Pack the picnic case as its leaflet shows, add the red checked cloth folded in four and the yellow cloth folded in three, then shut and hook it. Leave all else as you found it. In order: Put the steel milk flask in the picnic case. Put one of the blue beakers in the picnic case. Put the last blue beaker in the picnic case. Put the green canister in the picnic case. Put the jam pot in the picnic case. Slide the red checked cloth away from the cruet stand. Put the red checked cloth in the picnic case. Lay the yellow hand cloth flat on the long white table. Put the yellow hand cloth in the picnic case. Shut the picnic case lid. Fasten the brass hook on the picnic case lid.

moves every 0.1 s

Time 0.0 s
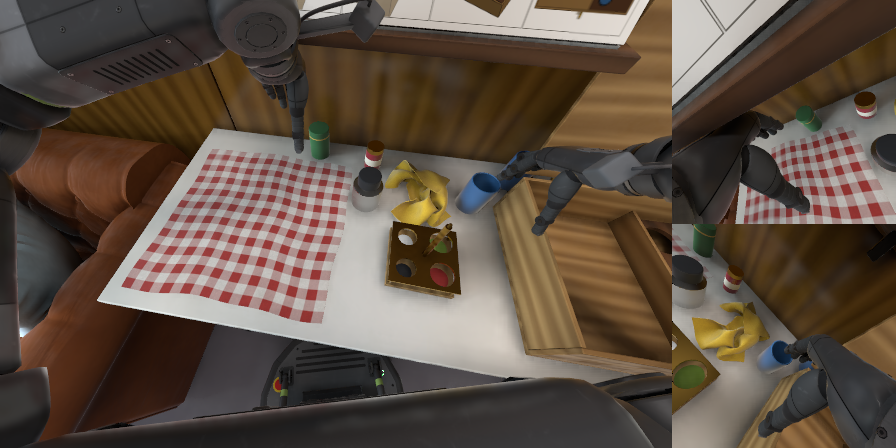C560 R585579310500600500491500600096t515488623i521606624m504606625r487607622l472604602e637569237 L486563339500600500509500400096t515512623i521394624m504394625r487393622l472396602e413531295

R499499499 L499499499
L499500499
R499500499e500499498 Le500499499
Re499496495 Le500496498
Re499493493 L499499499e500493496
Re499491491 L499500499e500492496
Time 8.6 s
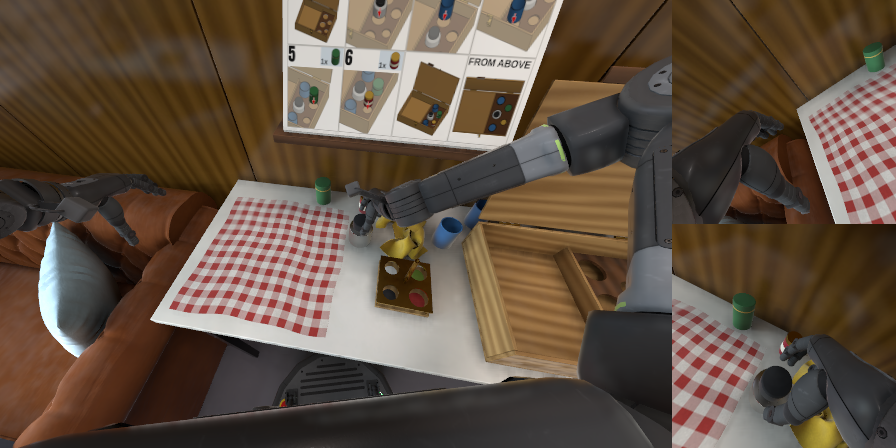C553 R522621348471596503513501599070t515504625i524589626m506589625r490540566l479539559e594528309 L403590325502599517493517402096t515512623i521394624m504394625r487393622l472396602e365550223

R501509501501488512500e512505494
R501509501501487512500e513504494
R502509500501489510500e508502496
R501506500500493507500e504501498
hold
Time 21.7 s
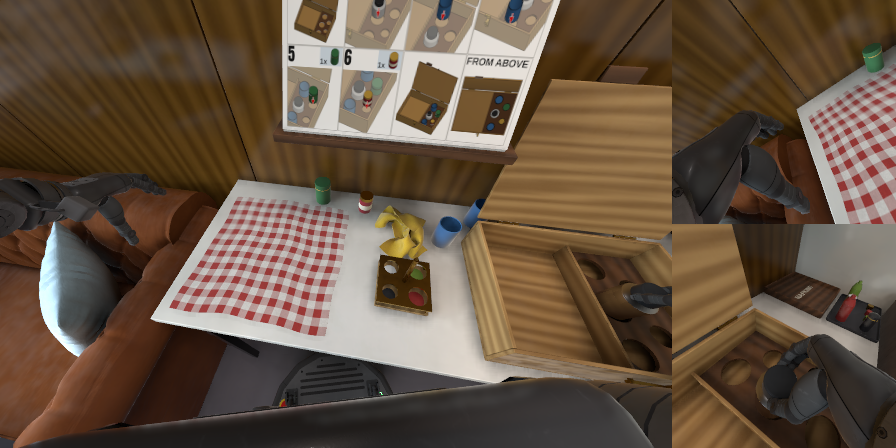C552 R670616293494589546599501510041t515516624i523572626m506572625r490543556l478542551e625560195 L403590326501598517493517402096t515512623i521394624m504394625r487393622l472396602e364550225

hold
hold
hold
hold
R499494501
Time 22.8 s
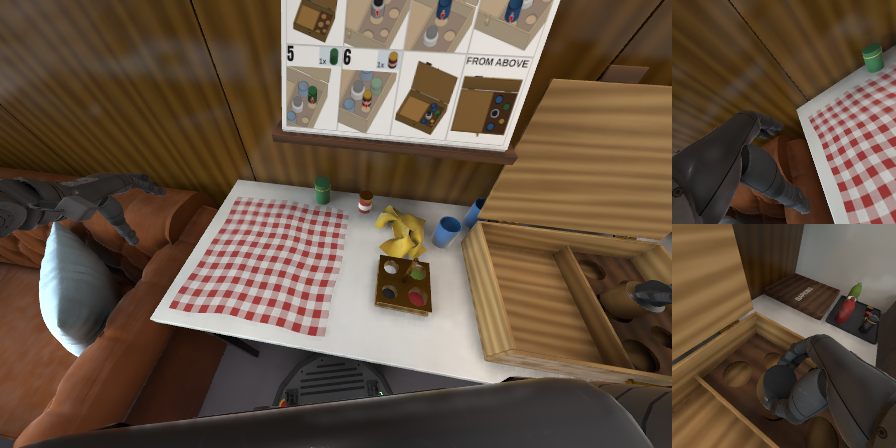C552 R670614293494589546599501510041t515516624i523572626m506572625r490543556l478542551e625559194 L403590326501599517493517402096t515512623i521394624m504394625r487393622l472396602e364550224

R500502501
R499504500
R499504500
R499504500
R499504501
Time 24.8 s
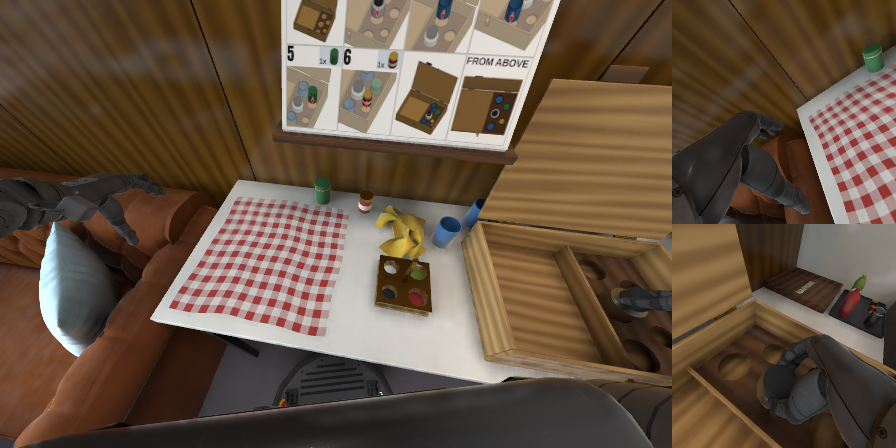C552 R670623293494589546599501510041t515516624i524572625m506572625r490543556l478542551e625562195 L403590326501599517493517402096t515512623i521394624m504394625r487393622l472396602e364550224

hold
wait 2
R499500501t502522496i499489498m500489497
Rt500502500i500499500m500499500
Rt500499500i500501500m500501500
Rt500499500i500502500m500502500
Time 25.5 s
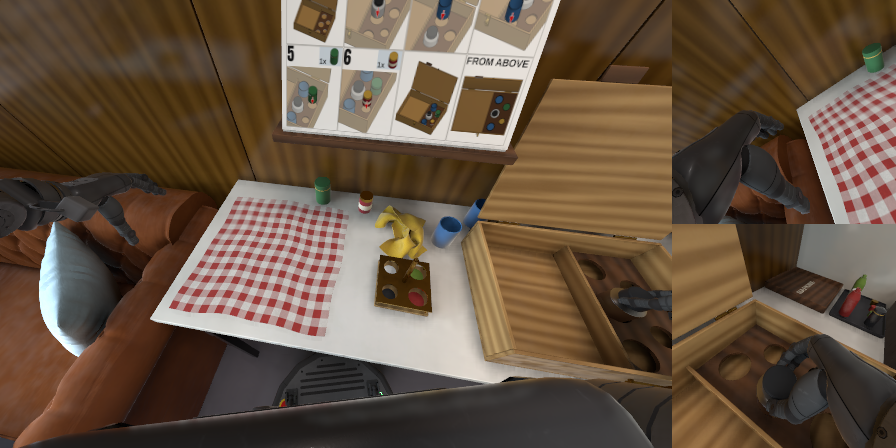C552 R670623293494589546599501510044t515514625i524573626m506573625r490543556l478542551e625562195 L403590326501599517493517402096t515512623i521394624m504394625r487393622l472396602e364550224

Rt500499500i500502500m500502500
Rt500499500i500502500m500503500
Rt500495499i500507500m500507500r500499502l500499501
Ri500508500m500507500r500500504l501498505
R500499501t500498500r500499504l500499504
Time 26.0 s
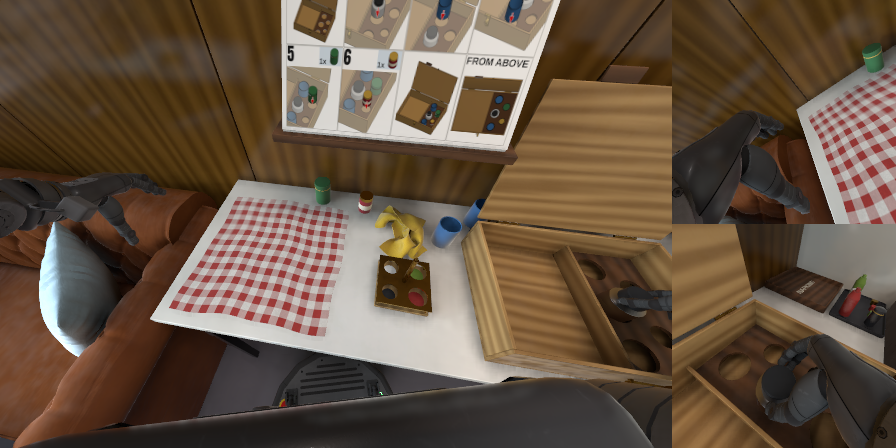C552 R670623293494589546599501510056t515509624i524580626m506580625r490542558l478541552e625562195 L403590326501599517493517402096t515512623i521394624m504394625r487393622l472396602e364550224

Rt500501500m500503500r500498506l500499503
R500496501r500498505l501498503
R499490501r500499504l501498503
R499481501t500501500
R499471501r500500502l500500502
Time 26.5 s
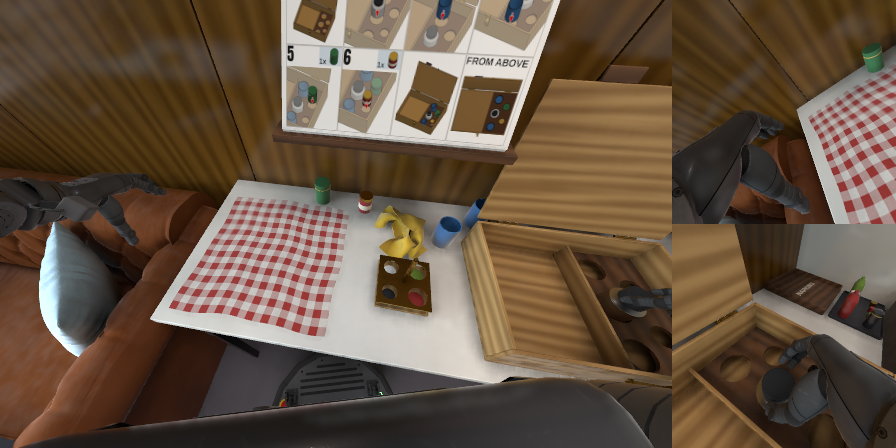C552 R670620293494589546599501510058t515510624i524582626m506583625r490540565l479538558e625561195 L403590326501599517493517402096t515512623i521394624m504394625r487393622l472396602e364550224

R491469506499498500500t500496500i500505500m500505500
R475473517496492499500t500490500i500511500m500511500l500501501
R460482527494488498500t500489500i500512500m500511500l500501501
R451489532493485497500t500492500e512493520
R448494533493484497500e513497523
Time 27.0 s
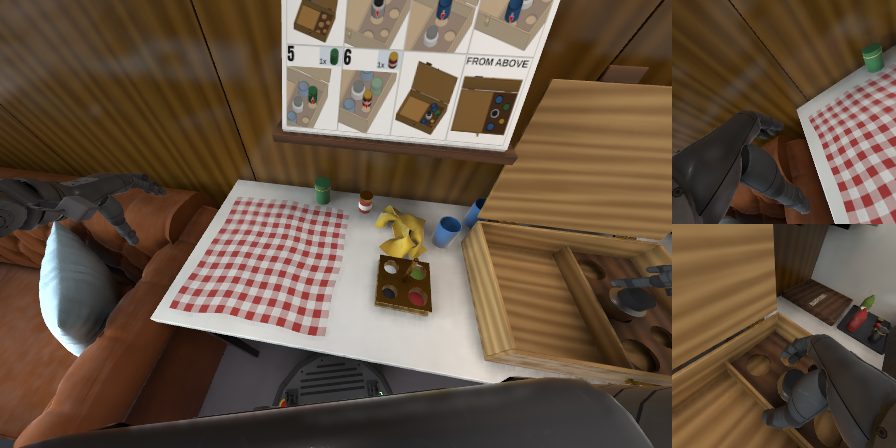C552 R657609301491592539597500523080t515500624i524595626m506594625r490540566l479539560e628555199 L403590326501599517493517402096t515512623i521394624m504394625r487393622l472396602e364550225

R447496532493484497500
R447496531493484497500
R446496530493484496500
R446495530493484495500
R445496529493486495500
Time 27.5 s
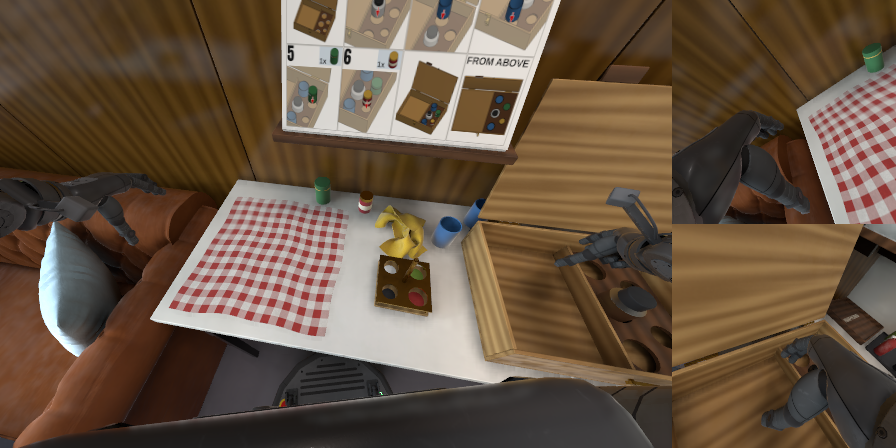C552 R631607315488596525588498548082t515498624i524595626m506595625r490540566l479539560e635552215 L403590326501599517493517402096t515512623i521394624m504394625r487393622l472396602e364550224

R443498527494488495500
R442501525495490494500
R442503522495491494500
R441505521495492494500
R442506521496493493500
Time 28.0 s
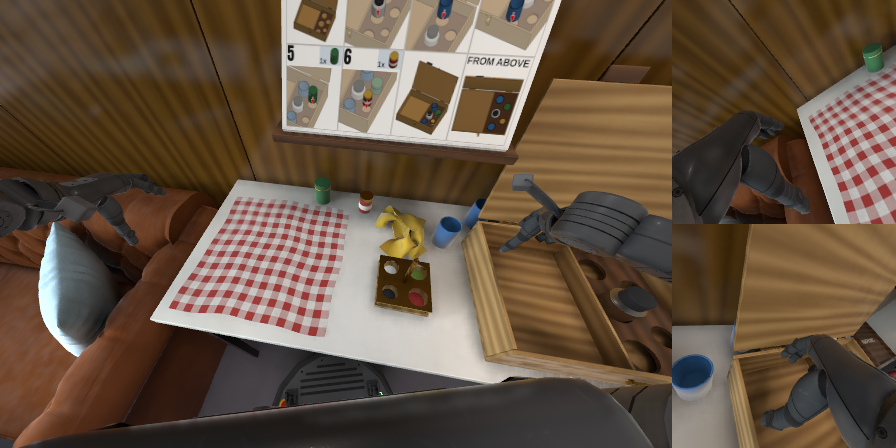C553 R604608325495599515578495563082t515498624i524595626m506595625r490540566l479539560e639551244 L403590326501599517493517402096t515512623i521394624m504394625r487393622l472396602e364550224

R442509523497494492500e485501584
R449512528497495492500
R460518537497495493500
R474522539496495495500
R488521536497496497500
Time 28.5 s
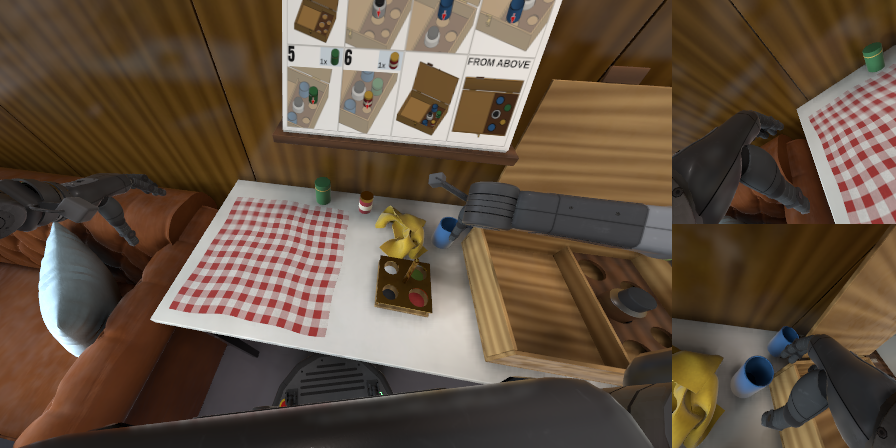C553 R582615339506599509571490570082t515498624i524595626m506595625r490540566l479539560e629553279 L403591325501599517493517402096t515512623i521394624m504394625r487393622l472396602e365550224

R499514525498498498500
hold
R501501503
hold
hold
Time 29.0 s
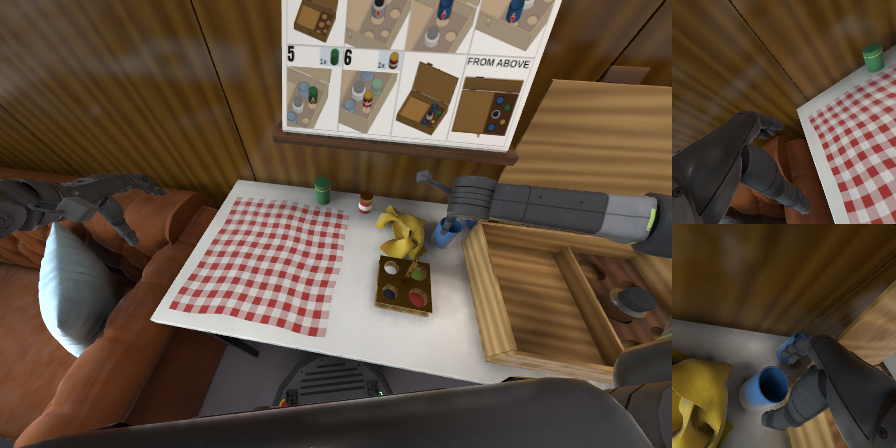C553 R582619346507599507569490571082t515498624i524595626m506595625r490540566l479539560e626554284 L403590326501599517493517402096t515512623i521394624m504394625r487393622l472396602e364550224

hold
hold
R502500500
hold
R502500499
hold
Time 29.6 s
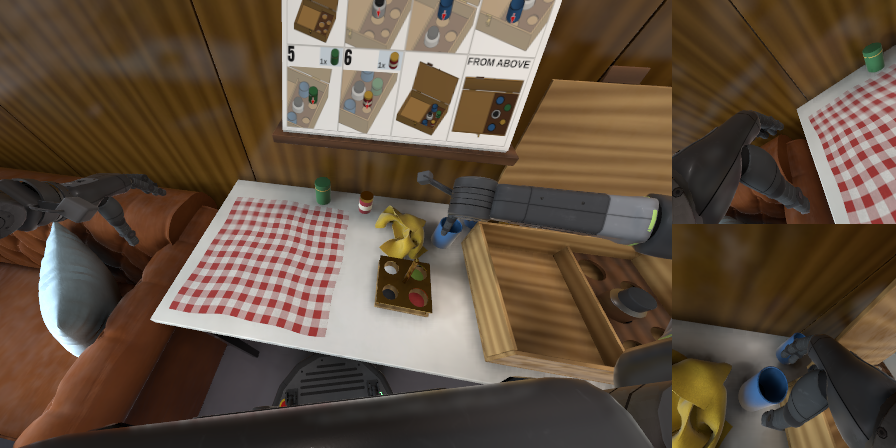C553 R582619346507599508569489571082t515498624i524595626m506595625r490540566l479539560e626554283 L403591326501599517493517402096t515512623i521394624m504394625r487393622l472396602e364550224

hold
hold
R500503501
R501508502
R502513502
R502515502
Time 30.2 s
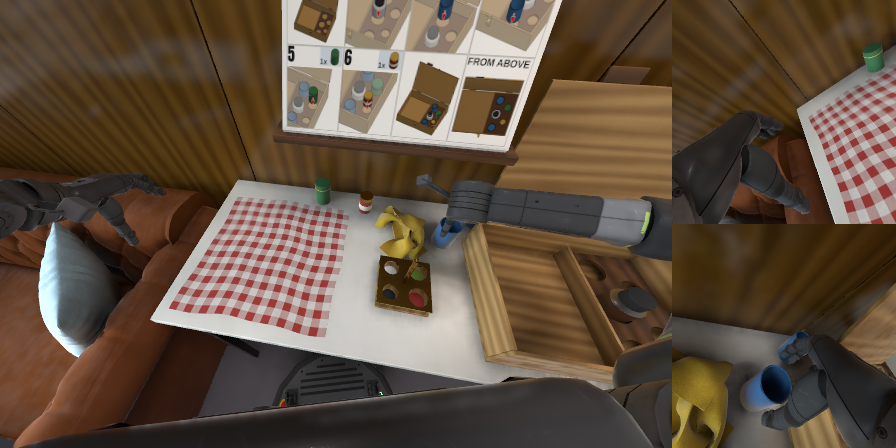C553 R583623346507599507569490571082t515498624i524595626m506595625r490540566l479539560e626555284 L403591326501599517493517402096t515512623i521394624m504394625r487393622l472396602e364550224

R502516502
R501514502e498503503
R501512501e498501503
R500507501
R501504500
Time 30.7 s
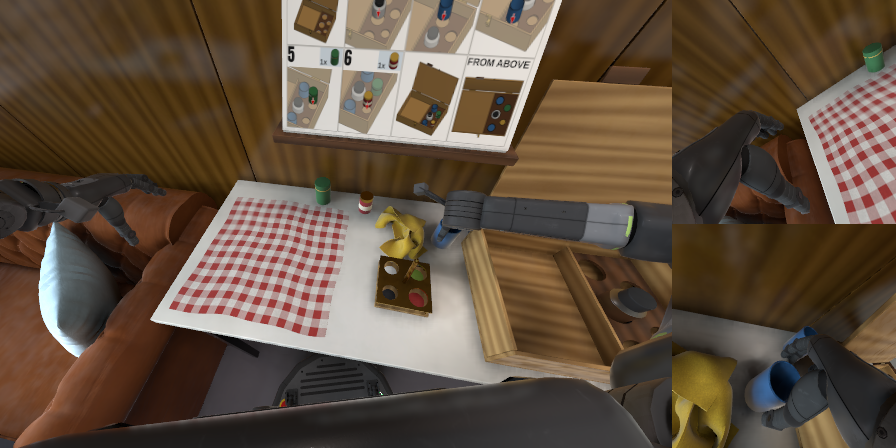C553 R583628347507599508569489571082t515498624i524595626m506595625r490540566l479539560e625557285 L403591326501599517493517402096t515512623i521394624m504394625r487393622l472396602e364550224

hold
hold
hold
Rt500507500i500496500m500494500
Rt500512500i500490500m500489500
Rt500513500i500489500m500488500
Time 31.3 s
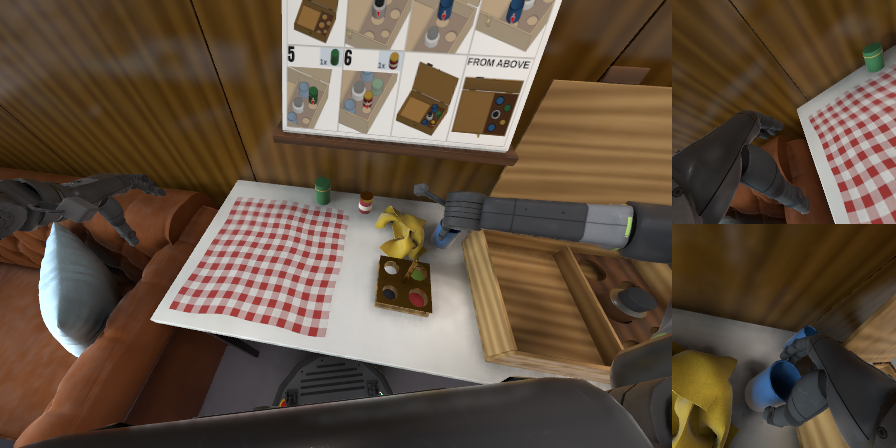C553 R583629347507599508569489571066t515507624i524588626m506587625r490540566l479539560e625557285 L403591326501599517493517402096t515512623i521394624m504394625r487393622l472396602e364550224

Rt500512500i500490500m500488500
Rt500506500i500489500m500489500
Rt500499500i500498500m500499500
Rt501514498i499497499m500494498r500500498l500500499
Rt502531494i499491498m500488496r500500497l501500497
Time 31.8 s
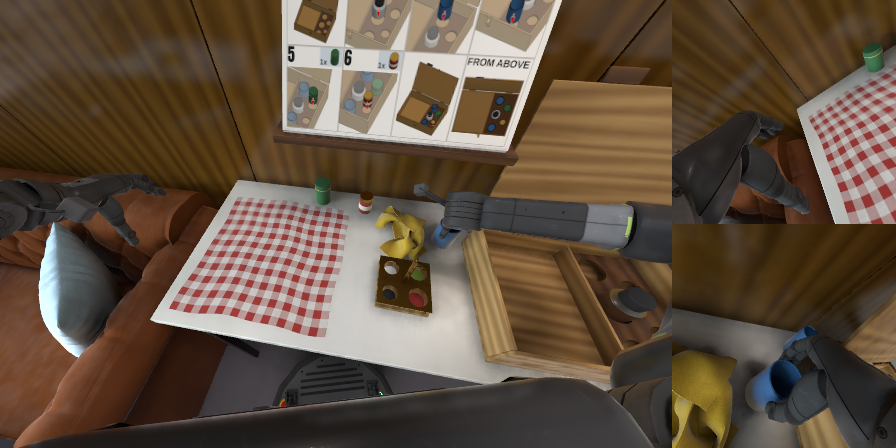C553 R583629347507599508569490571054t516512624i524581625m506581625r490540565l478539559e625557285 L403591326501599517493517402096t515512623i521394624m504394625r487393622l472396602e364550224

Rt503541489i498484497m500482494
Rt502538490m500481495r500500497l501501497
Rt503540489i498480497m500477494r500500497l501500497
Rt502540488
R500497500r500500497l500500498
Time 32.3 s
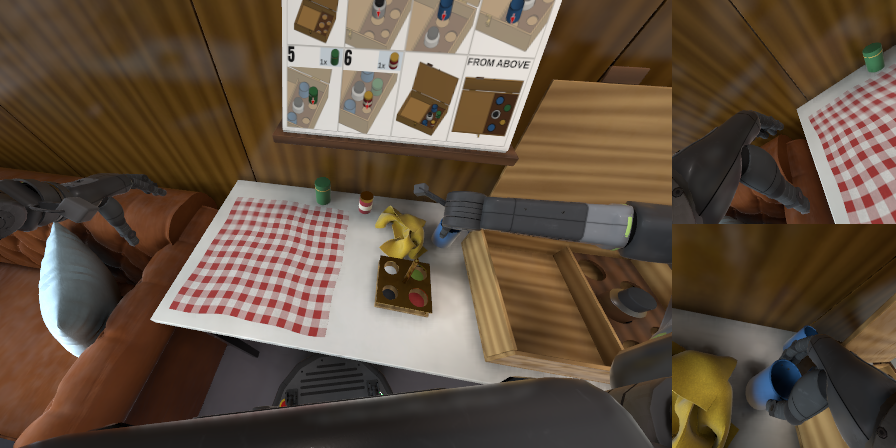C553 R583629347507599508569490571051t515514624i524580625m507580625r490540561l480539555e625557285 L403591326501599517493517402096t515512623i521394624m504394625r487393622l472396602e364550224

R500494500
R500490500t503541488m499478494r500501497l500500498
R500488500
R500490500t503539489i498483497m499479494r500501498l500501498
Rt503538490m500480495r499501498
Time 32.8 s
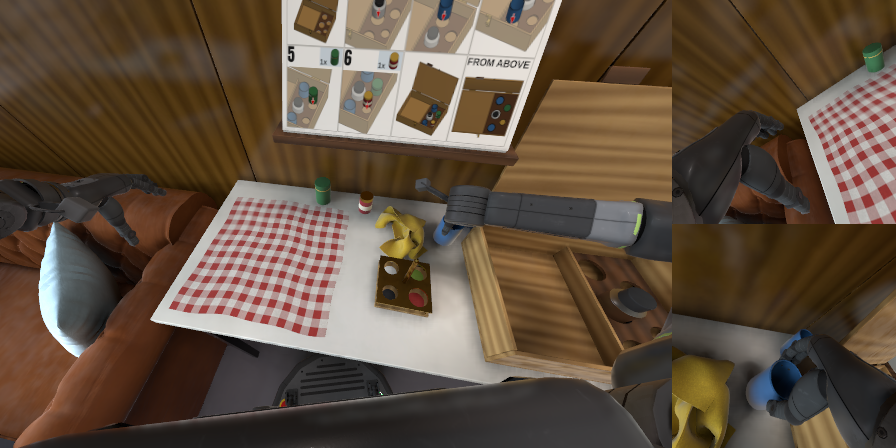C553 R583625347507599508569489571051t515514624i524580625m506580625r491541557l479540552e626556284 L403591326501599517493517402096t515512623i521394624m504394625r487393622l472396602e364550224

Rt503537490i499484497
Rt503536491m500481495r499501499l500501499
Ri499484498r500502499
R500497499
R500490492500499501500
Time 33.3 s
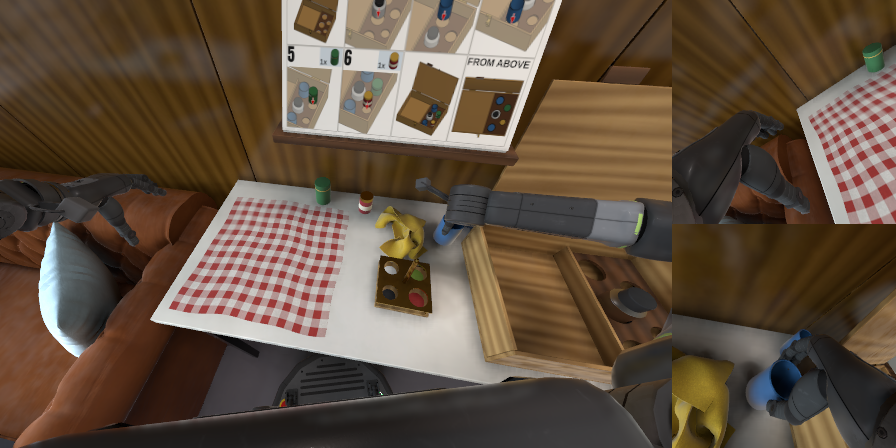C553 R583624347507599508569490571051t515513624i524580625m506580625r490543556l478541551e626556284 L403591326501599517493517402096t515512623i521394624m504394625r487393622l472396602e364550224

R500481484t503535491i498485497
R500469474499499502500
R500460467499499503500t503534491
R503452467498500504500t503535491i498485498
R509451470498502504500
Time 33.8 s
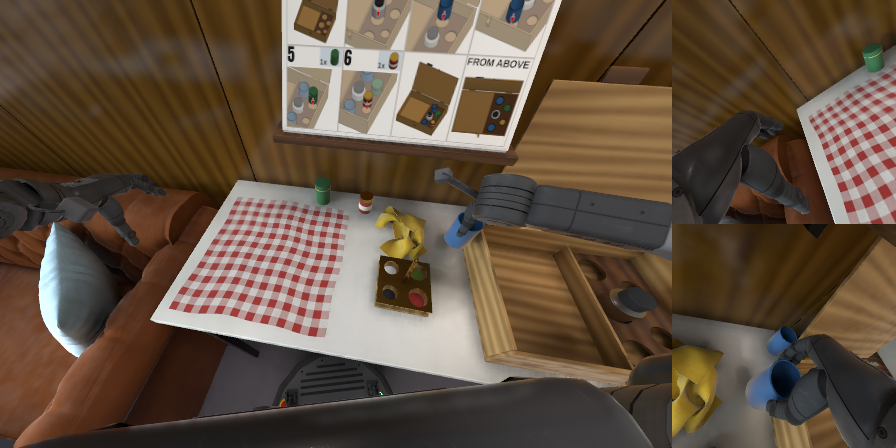C552 R583607334503600506569494572052t515513624i524580625m506580625r490543556l478541551e632552274 L403591326502599517493517402096t515512623i521394624m504394625r487393622l472396602e364550224

R523456477497504503500t503536491i498484498
R537465482497505502500
R549480485497505501500
R555492486499506500500
R558502486500506499500e507507445
